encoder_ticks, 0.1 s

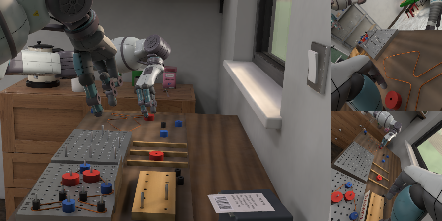R joints -24 102 86 105 123 -76 -47, 650 -386 242, 21 -2 -98, 27 96 4, 32, tips 21 22 153, 21 95 155, 8 54 92. L joints 106 61 -57 95 117 -86 -79, 721 308 45, 18 -9 -98, 33 94 -3, 33, tips 21 -21 153, 22 -95 155, 8 -54 93. Torso joints 270. Camera 770 -1279 463, 1 97 -25, 100 0 4
1771,3211,3023,3247,3443,1188,1513,32,21,22,153,21,95,155,8,54,92,3252,2738,1399,3125,3377,1065,1148,33,21,-21,153,22,-95,155,8,-54,93,270

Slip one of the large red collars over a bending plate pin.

1772,3211,3023,3247,3443,1188,1512,32,21,22,153,21,94,155,8,54,93,3241,2738,1399,3123,3377,1071,1143,29,21,-24,153,22,-91,155,8,-54,93,270
